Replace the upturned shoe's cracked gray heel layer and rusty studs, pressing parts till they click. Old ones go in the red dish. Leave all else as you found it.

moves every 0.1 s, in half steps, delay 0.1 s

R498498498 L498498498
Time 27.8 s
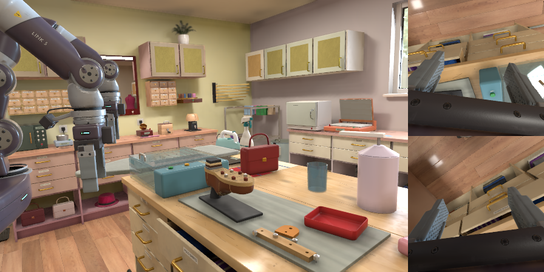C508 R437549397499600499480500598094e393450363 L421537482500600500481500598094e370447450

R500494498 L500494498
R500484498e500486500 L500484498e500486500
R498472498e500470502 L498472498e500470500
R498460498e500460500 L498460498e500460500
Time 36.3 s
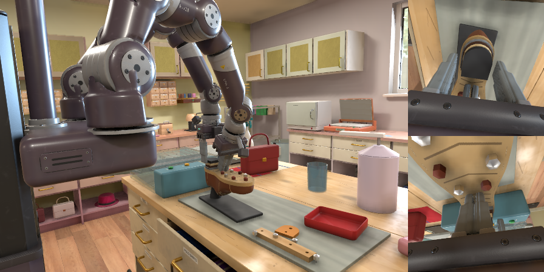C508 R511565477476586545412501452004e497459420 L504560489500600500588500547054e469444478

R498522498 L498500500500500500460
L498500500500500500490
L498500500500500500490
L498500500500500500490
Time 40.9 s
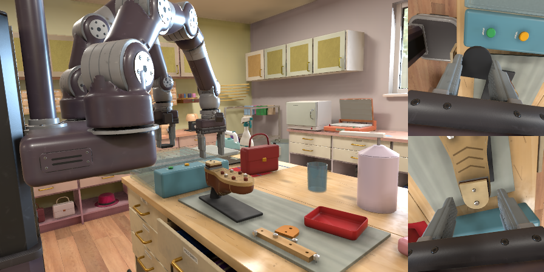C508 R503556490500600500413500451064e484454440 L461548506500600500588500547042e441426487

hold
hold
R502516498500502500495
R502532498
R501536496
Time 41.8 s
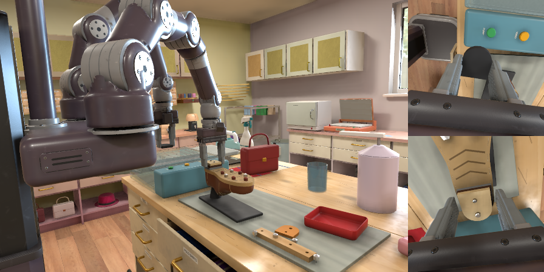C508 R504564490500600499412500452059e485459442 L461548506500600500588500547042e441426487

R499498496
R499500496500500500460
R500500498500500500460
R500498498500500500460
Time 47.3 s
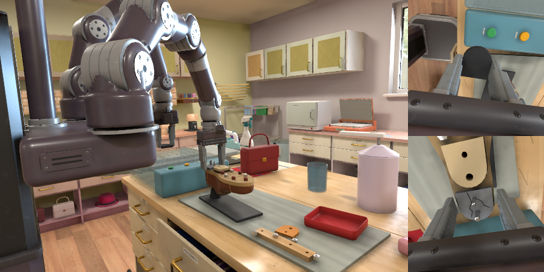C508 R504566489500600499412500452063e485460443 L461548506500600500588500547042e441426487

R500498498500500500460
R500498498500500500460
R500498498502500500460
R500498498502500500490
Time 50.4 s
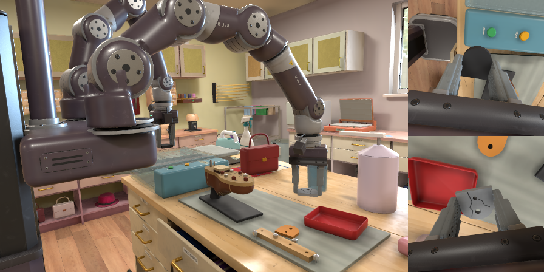C508 R572576432499600500410499544051e526470410 L461547505500600500588500547042e441426487

R570538441500528498500
R554530454500522498500
R535518470500514498500
R515506485
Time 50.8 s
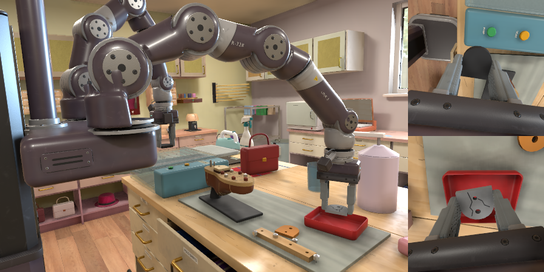C508 R584583422499600500419499558051e533482404 L462547505500600500588500547042e441426487

R503500495500502498500
hold
hold
hold
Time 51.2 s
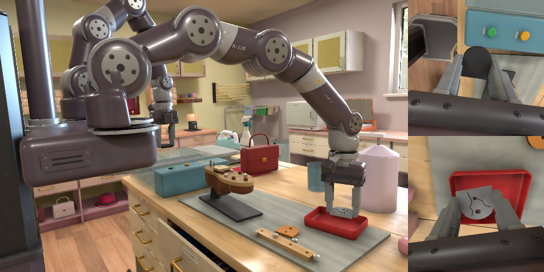C508 R584583422500600500419500559051e533482404 L461547505500600500588500547042e441426487

hold
R496498503
hold
hold
hold
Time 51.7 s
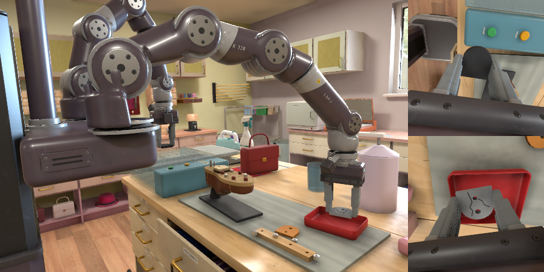C508 R584583422500600500419500559051e533482404 L461547505500600500588500547042e441426487

R496502501500506500500
R492506500500512500500
R488510500500518498500
R484516501500522500500
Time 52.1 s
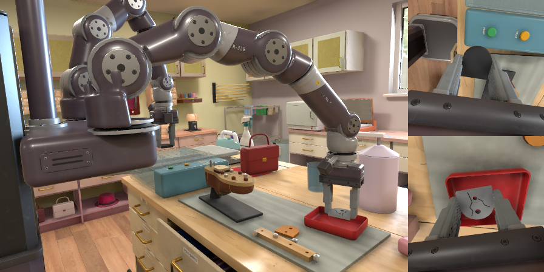C508 R583585422500600500425500566051e532482405 L462547505500600500588500547042e441426487

R488528500500516500500
R496538499
R500536500
R500528500
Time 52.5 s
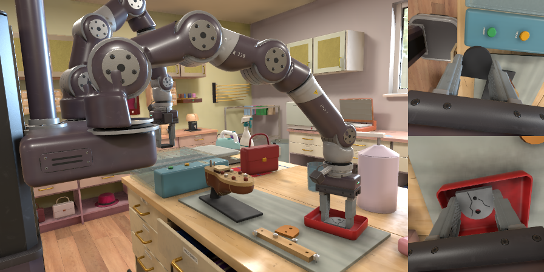C508 R582592423500600499430500571051e533488405 L461547505500600500588500547042e441426487

R498516498
hold
hold
hold
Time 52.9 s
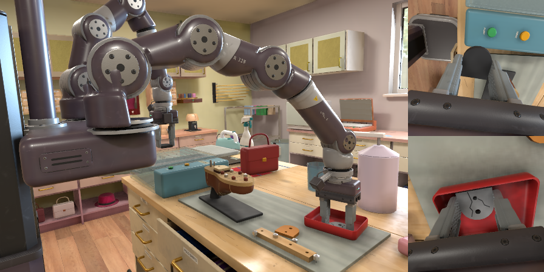C508 R582594423500600500430500571051e533490405 L461547505500600500588500547042e441426487

R498502498498500500510
R498502498498500500507
hold
R498498498500500500500
R498492498
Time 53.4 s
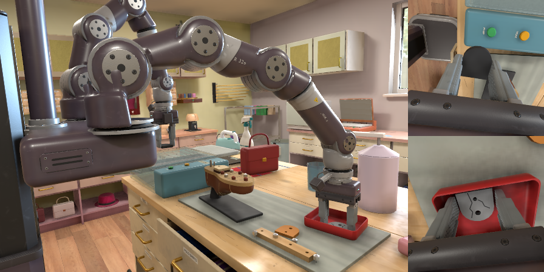C508 R582595423500600499430500571058e533491405 L462547505500600500588500547042e441426487

R498472498
R492452500500500500510
R461456500
R431470500
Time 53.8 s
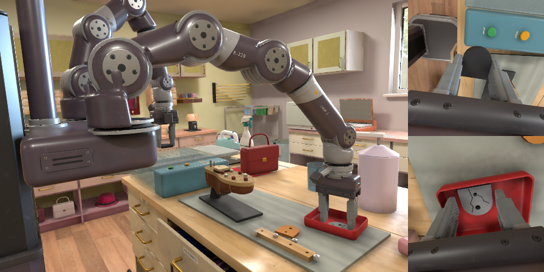C508 R580588422500600500430500571068e531481405 L462547505500600500588500547042e441426487

R412486498500498500500
R404496497
R406502499
R414504499
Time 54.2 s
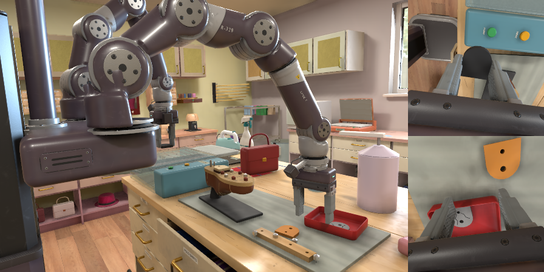C508 R561586422501600500429501570068e524469407 L461547505500600500588500547042e441426487

R434502497
R459500498500498502500
R480500500
R494500499
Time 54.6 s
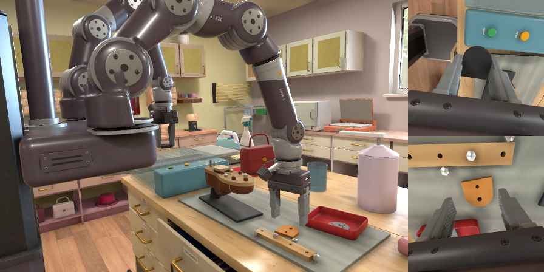C508 R549586422500600500429500570068e521466408 L461547505500600500588500547042e441426487

hold
hold
R498516500500500500492
R498534502
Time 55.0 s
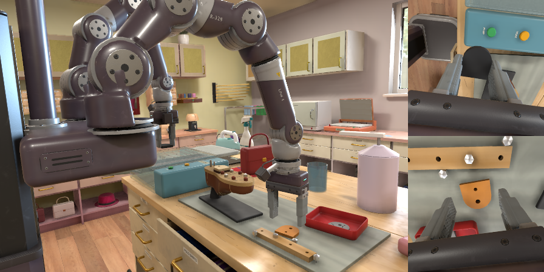C508 R549587422500600500429500570065e521468408 L461547505500600500588500547042e441426487

R500538500500502500500
R500532500
R498518500
hold
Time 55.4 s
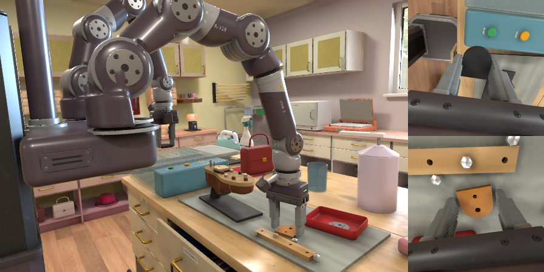C508 R549595422500600500429500571060e523474409 L462547505500600500588500547042e441426487

R498498498
R498496498500500500460
R500498498500500500460
R500498498500500500490
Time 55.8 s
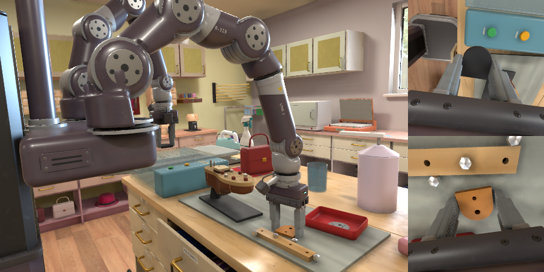C508 R549595422500600500429500571051e523474409 L461547505500600500588500547042e441426487

R498498498500500500490
R498498498500500500490
hold
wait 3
R498482500
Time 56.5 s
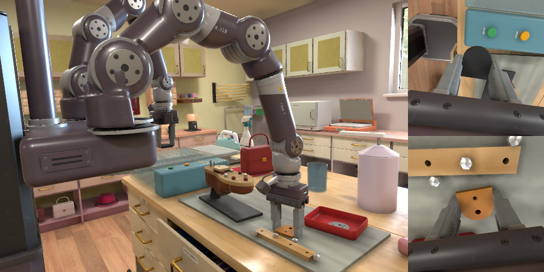C508 R549595422500600500429500571051e523474409 L461547505500600500588500547042e441426487

R498462502500498500500
R492436510500494500500
R482414522500488500500
R472406534500480500500
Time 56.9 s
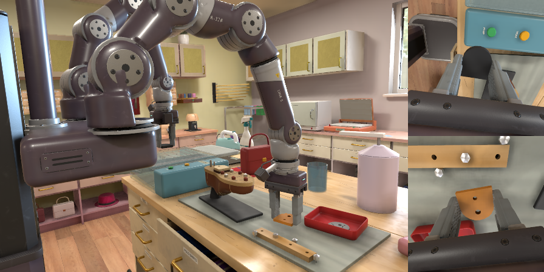C508 R548582425500600500426500567051e518462410 L462547505499600500588500547042e441426487

R466408544500474500500
R463414550500472502500
R460424555498472502500
R459448559498468502500
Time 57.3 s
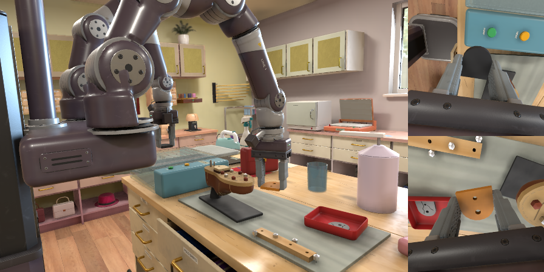C508 R540563436501600499414501551051e508448413 L461547505500600500588500547042e441426487

R457472562500464502500
R456486564502464502500
R454492566502464502500
R452492567500464500500
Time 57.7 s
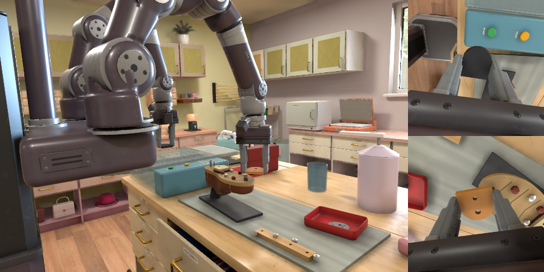C508 R531559450500600500403500525051e501446420 L461547505500600500588500547042e441426487

R452492565500464500500
R454492566502464502500
R454492564502464502500
R454492564500464500500
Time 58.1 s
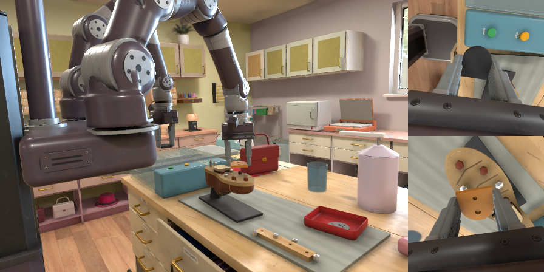C508 R521558464500600500400500498051e495447427 L461547505500600500588500547042e441426487

R454494564500464500500
R454496566502464500500
R454496566502464502500
R452498567502464502500
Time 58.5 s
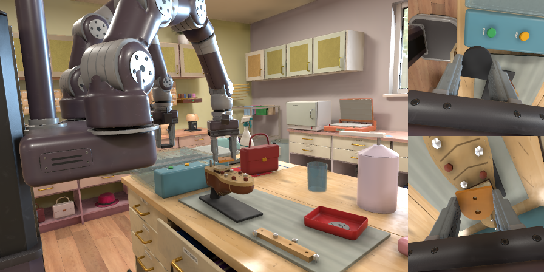C508 R511557479500600499404500471051e488450435 L461548505500600500588500547042e441426487

R456500562502468500500
R470500543502476500500
R484500522500484500500
hold
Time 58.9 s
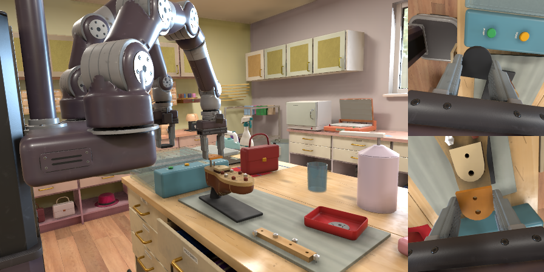C508 R504557490501600499412500453051e485454440 L461548506500600500588500547042e441426487

R498500498
hold
hold
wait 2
R501498496
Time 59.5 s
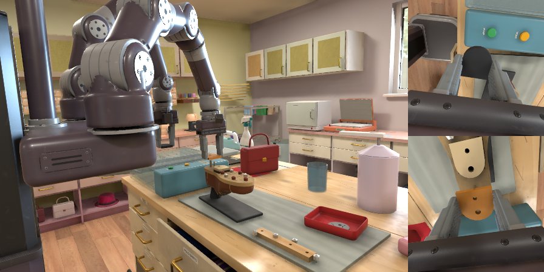C508 R503557490500600499412500452051e484454441 L461548506500600500588500547042e441426487

R501498494
R501498494
hold
hold
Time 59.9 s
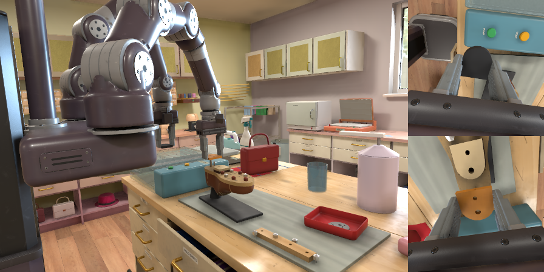C508 R504557489500600499412500452051e485454440 L461548506500600500588500547042e441426487

hold
R500506498
R498514498
R498516498
R500514498
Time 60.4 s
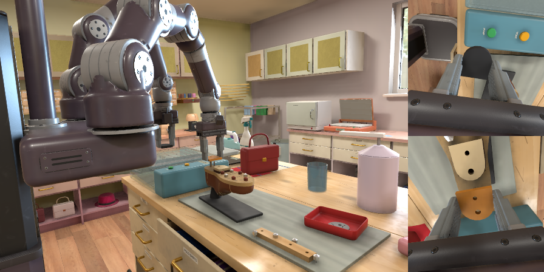C508 R504560489500600499412500453051e485456441 L461548506500600500588500547042e441426487

R500508498
hold
hold
R499508496
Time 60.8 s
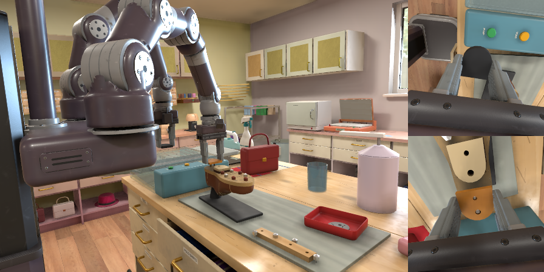C508 R504562490501600499412500452051e485457442 L461548506500600500588500547042e441426487

R499518496
R500524498
R500522498
R500512498
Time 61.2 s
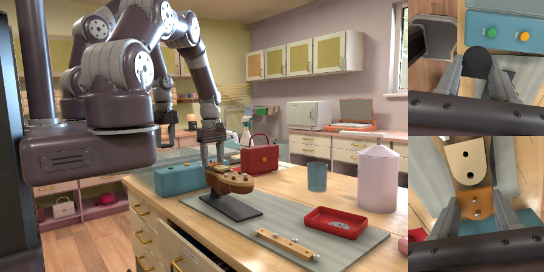C508 R504566489500600499412500452051e486460443 L461548506500600500588500547042e441426487

R499504496502500500512
hold
hold
hold
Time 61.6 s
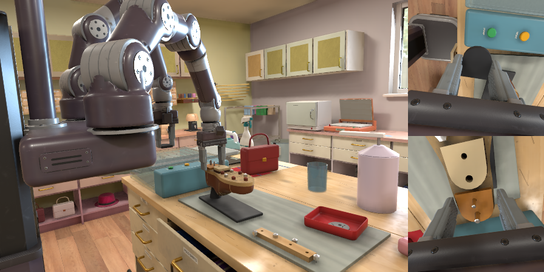C508 R504567489500600500412500452063e486460443 L461548505500600500588500547042e441426487

hold
R500478498
R503462493
R517462464
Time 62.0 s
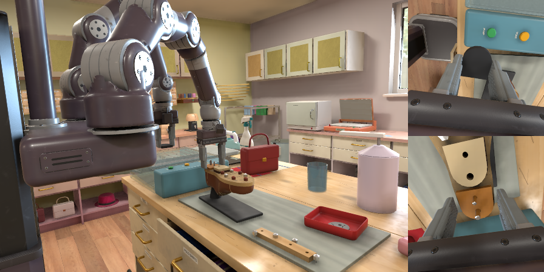C508 R504563489501600500412501452063e485457442 L461548506500600500588500547042e441426487

R532470436
R530482437
R521494453
R511498475
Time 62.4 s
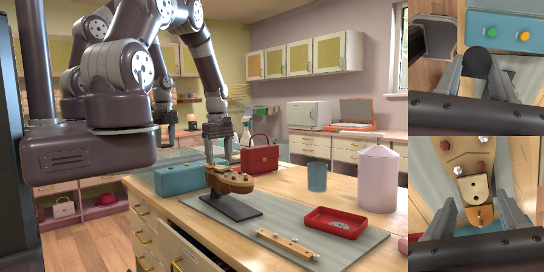C508 R510559477500600501412501452063e489450435 L461547505500600500588500547042e441426487

R502500491498500500500
hold
R500498498
R500500498500500500496
